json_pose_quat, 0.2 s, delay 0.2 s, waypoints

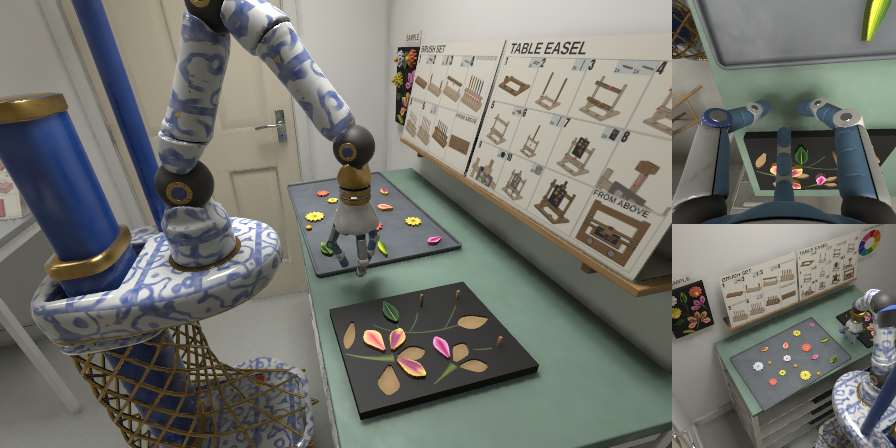R 389 -133 63, -1 0 -100, 86 -51 0, 35, tips 0 -26 147, 22 13 146, -22 13 147. Base. Camera 260 -673 470, 14 86 -49, 98 -20 -6
{"arm": {"position": [0.389, -0.133, 0.063], "rotation": [0.001, 0.868, 0.497, -0.004], "gripper": 0.035, "thumb": [0.000, -0.026, 0.147], "index": [0.022, 0.013, 0.146], "middle": [-0.022, 0.013, 0.147]}, "base": [0.000, 0.000, 0.000]}

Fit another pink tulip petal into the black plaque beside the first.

{"arm": {"position": [0.401, -0.019, 0.063], "rotation": [-0.004, 0.836, 0.549, 0.000]}}
